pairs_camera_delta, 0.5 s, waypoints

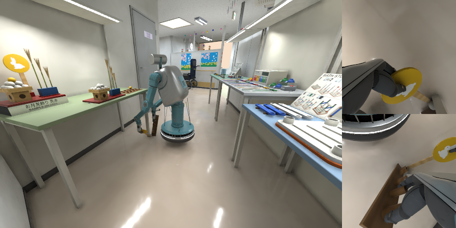R -252 74 1968, 7 37 93, -22 91 -34, 75, tips 14 2 125, 21 93 127, 3 91 127. L -400 235 1703, 27 46 85, 6 -89 46, 3, tips 15 -38 124, 20 -57 125, 4 -56 125. Base. Camera 1036, -1 -93 -37

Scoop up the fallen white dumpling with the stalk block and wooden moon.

R: position x=-2 y=+2 z=-7 rotation rx=-0.5 ry=+0.5 rz=+0.1 grip=-15 thumb thumb_x=+1 thumb_y=+28 thumb_z=-1 index index_x=-2 index_y=-14 index_z=+1 middle middle_x=+2 middle_y=-16 middle_z=-2 | L: position x=+1 y=-2 z=+1 rotation rx=+0.0 ry=-0.1 rz=-0.2 grip=-3 thumb thumb_x=+5 thumb_y=-30 thumb_z=-14 index index_x=+0 index_y=+16 index_z=-7 middle middle_x=+0 middle_y=+11 middle_z=-5 | base forward=+0 left=+0 turn_left=+0.0
